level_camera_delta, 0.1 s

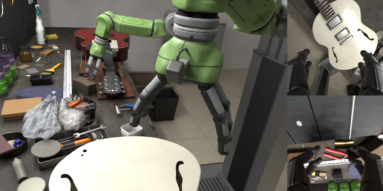R -229 430 1097, -30 95 -5, 14 -1 -99, 74, tips 18 -45 147, 18 45 147, -18 45 147, -18 -44 147. L 74 219 334, 0 100 0, -91 0 42, 126, tips 18 74 147, 18 -74 147, -18 -74 147, -18 74 147. Camera 486, 3 44 90, 100 -6 0

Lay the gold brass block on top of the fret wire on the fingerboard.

R497516495500500500501t500500500i500501500m500500500r500500500 L500500500
